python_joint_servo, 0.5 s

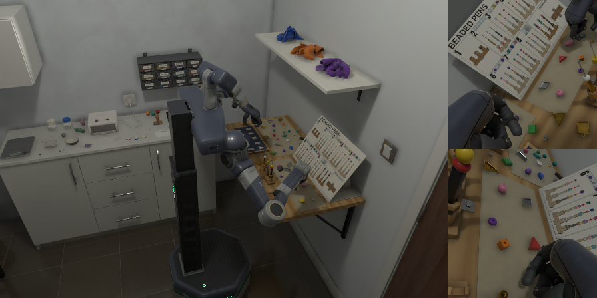R joints 67 63 -91 105 79 -62 -26, 440 -166 890, 0 0 -100, 50 86 0, 10, tips 17 29 107, 18 65 108, 7 44 75, -10 40 66, -22 39 59. L joints 83 85 -59 138 95 -81 26, 321 191 1067, 0 -1 -100, -87 50 0, 12, tips 18 -27 107, 17 -66 108, 7 -43 74, -10 -40 66, -22 -40 59. Torso joints 574. Base. Camera -297 -1358 2062, 23 79 -57, 96 -28 0
right.servo_j([1.172, 1.097, -1.589, 1.831, 1.377, -1.079, -0.460])
right.gripper.move(0.010)
right.move_thumb(0.017, 0.029, 0.107)
right.move_index(0.018, 0.065, 0.108)
right.move_middle(0.007, 0.044, 0.075)
right.move_ring(-0.010, 0.040, 0.066)
right.move_little(-0.022, 0.039, 0.059)
left.servo_j([1.449, 1.488, -1.026, 2.411, 1.652, -1.405, 0.460])
left.gripper.move(0.012)
left.move_thumb(0.018, -0.027, 0.107)
left.move_index(0.017, -0.066, 0.108)
left.move_middle(0.007, -0.043, 0.074)
left.move_ring(-0.010, -0.040, 0.066)
left.move_little(-0.022, -0.040, 0.059)
torso.move(0.574)
base.move(0.000, 0.000, 0.000)

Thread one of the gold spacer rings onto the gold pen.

right.servo_j([1.181, 1.073, -1.616, 1.833, 1.349, -1.062, -0.462])
right.gripper.move(0.011)
right.move_thumb(0.017, 0.028, 0.107)
right.move_little(-0.021, 0.039, 0.059)
left.servo_j([1.446, 1.491, -1.026, 2.412, 1.651, -1.406, 0.464])
left.move_middle(0.006, -0.043, 0.074)
